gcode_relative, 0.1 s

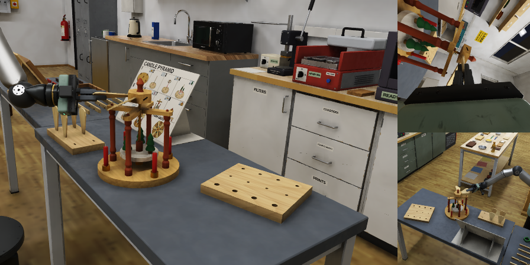R 338 -715 241, 87 -50 2, 22 42 88, 3. Base. Camera -87 -1744 494, 58 75 -31, 80 -60 5

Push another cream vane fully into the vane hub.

G91 G1 X-2.8 Y-6.4 Z0.1 A0.1 B0.2 C3.5 S0.1
